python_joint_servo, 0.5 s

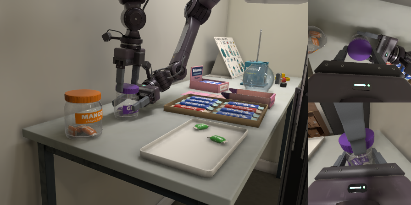R joints 43 40 -112 74 37 19 -118, 482 -68 42, 53 81 -25, 84 -55 0, 75. L joints 78 -2 -107 68 -67 -9 135, 477 -71 103, 8 -4 -100, -44 -90 0, 72. Torso joints 848. Base. Camera 364 770 265, 3 -97 -24, -100 -4 3
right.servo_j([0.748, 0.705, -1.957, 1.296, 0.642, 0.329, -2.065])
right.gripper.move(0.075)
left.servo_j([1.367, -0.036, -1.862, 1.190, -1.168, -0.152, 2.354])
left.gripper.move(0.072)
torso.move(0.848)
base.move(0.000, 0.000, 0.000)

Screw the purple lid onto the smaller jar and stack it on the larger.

right.servo_j([0.747, 0.704, -1.957, 1.295, 0.641, 0.329, -2.064])
right.gripper.move(0.069)
left.servo_j([1.345, -0.120, -1.875, 1.015, -1.210, -0.060, 2.281])
left.gripper.move(0.066)
